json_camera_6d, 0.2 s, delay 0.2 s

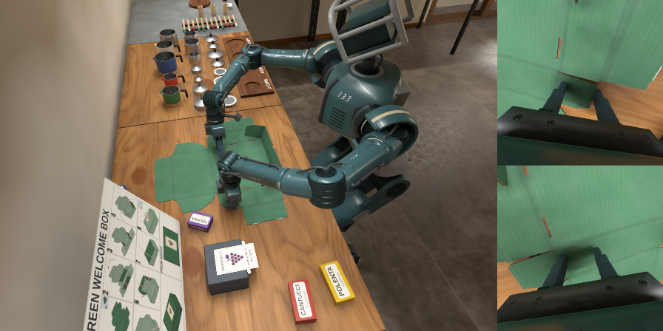R -114 -65 1277, 7 84 54, 22 52 -83, 49. L -58 118 1110, -2 58 81, 22 79 -57, 51. Base. Camera 1685, -2 -68 -73
{"right": {"position": [-0.114, -0.065, 1.277], "rotation": [0.973, -0.178, 0.149, 0.222, 0.519, -0.825], "gripper": 0.049}, "left": {"position": [-0.058, 0.118, 1.110], "rotation": [0.976, -0.168, 0.141, 0.218, 0.794, -0.568], "gripper": 0.051}, "base": [0.000, 0.000, 0.000]}

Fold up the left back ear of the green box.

{"right": {"position": [-0.113, -0.057, 1.285], "rotation": [0.972, -0.183, 0.146, 0.220, 0.510, -0.831], "gripper": 0.050}, "left": {"position": [-0.064, 0.087, 1.104], "rotation": [0.976, -0.167, 0.137, 0.213, 0.844, -0.493], "gripper": 0.050}, "base": [0.000, 0.000, 0.001]}
